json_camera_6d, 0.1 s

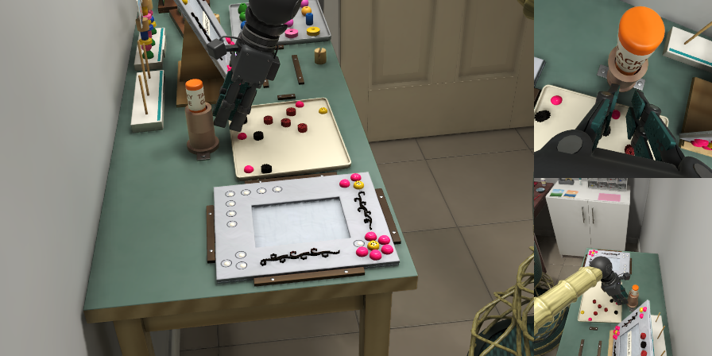R -69 -115 1259, -35 79 50, -12 -57 81, 23. Camera 1510, -6 -81 -58
{"arm": {"position": [-0.069, -0.115, 1.259], "rotation": [-0.928, -0.227, -0.296, -0.119, -0.573, 0.811], "gripper": 0.023}}

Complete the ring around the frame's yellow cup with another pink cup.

{"arm": {"position": [-0.069, -0.113, 1.262], "rotation": [-0.926, -0.226, -0.302, -0.125, -0.571, 0.811], "gripper": 0.023}}
